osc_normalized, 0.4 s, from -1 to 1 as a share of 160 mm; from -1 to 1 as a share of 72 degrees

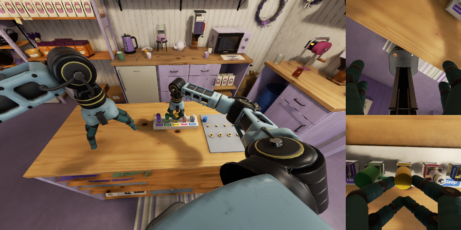R 512 -321 101, 1 0 -100, -48 -88 0, 19, tips 17 -18 130, 19 18 131, -19 6 130, -19 -4 130. L 409 8 313, 0 0 -100, 0 -100 0, 112, tips 19 66 131, 19 -66 131, -19 -66 131, -19 66 131. Head -33 47. Camera 112 -36 637, 57 -37 -73, -54 -84 0

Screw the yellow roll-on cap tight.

[0.002, -0.001, -0.001, 0.000, 0.000, 0.000, 0.56, -0.007, -0.147, 0.054, 0.006, 0.221, 0.107, 0.000, 0.189, 0.113, 0.000, -0.193, 0.117, 0.000, 0.000, 0.000, 0.000, 0.000, 0.000, -1.00, 0.000, 0.000, 0.000, 0.000, 0.000, 0.000, 0.000, 0.000, 0.000, 0.000, 0.000, 0.000, 0.000, 0.000]
